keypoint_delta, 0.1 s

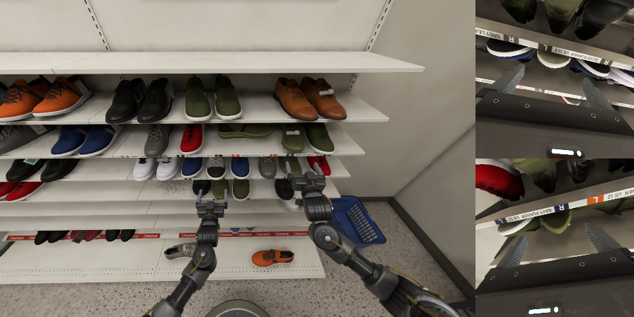R 273 476 485, 5 0 100, -100 0 5, 110. L -118 634 460, -2 0 100, -100 0 -2, 109. Base. Head 0 42. Camera 1511, 0 67 74, 100 0 0

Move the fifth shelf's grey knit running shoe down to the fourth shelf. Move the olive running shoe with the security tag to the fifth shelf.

R500488500 L500488500 B500500500 E500500
